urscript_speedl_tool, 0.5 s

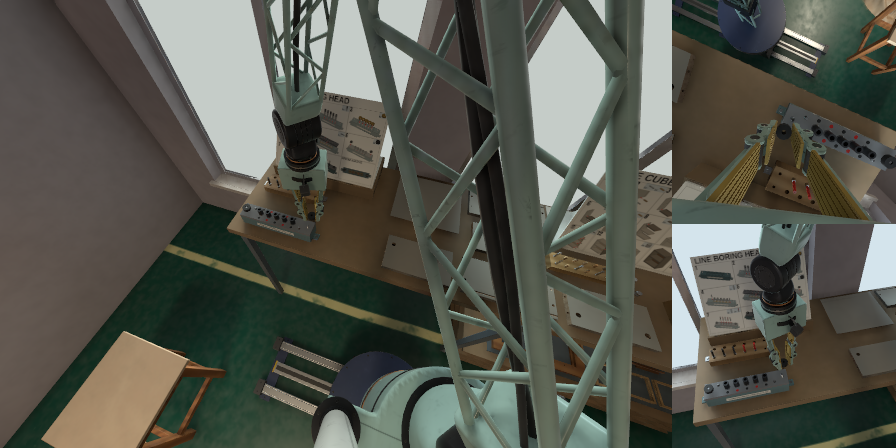R -83 662 473, 1 100 0, -100 1 5, 29. Base. Camera 781, 0 84 55, 100 0 0

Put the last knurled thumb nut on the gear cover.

speedl(in_tool([0.024, 0.029, 0.034, 0.00, -0.01, -0.56]), a=5)
rq_move(255)
set_base([0.000, 0.000, 0.000])
